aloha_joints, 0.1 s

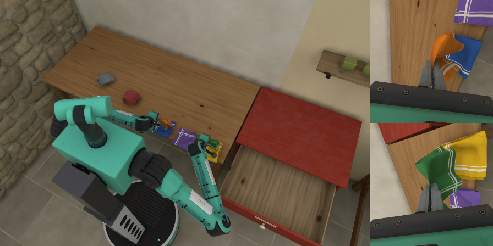R joints -9 52 -15 138 15 -71 137, 466 -315 991, 70 0 -71, -71 0 -70, 3. L joints 41 20 -79 125 -1 -104 -10, 468 13 990, 71 0 -70, -70 -1 -71, 4. Torso joints 766. Base. Camera -218 -585 2385, 45 27 -85, 47 -88 -4
[0.709, 0.357, -1.373, 2.189, -0.013, -1.820, -0.177, 0.03, -0.160, 0.905, -0.262, 2.406, 0.255, -1.230, 2.389, 0.02, 0.766, 0.000, 0.000, 0.000]

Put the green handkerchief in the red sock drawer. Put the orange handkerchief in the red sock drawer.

[0.709, 0.357, -1.373, 2.189, -0.012, -1.820, -0.177, 0.05, -0.159, 0.905, -0.262, 2.407, 0.256, -1.232, 2.389, 0.00, 0.766, 0.000, -0.065, -0.001]
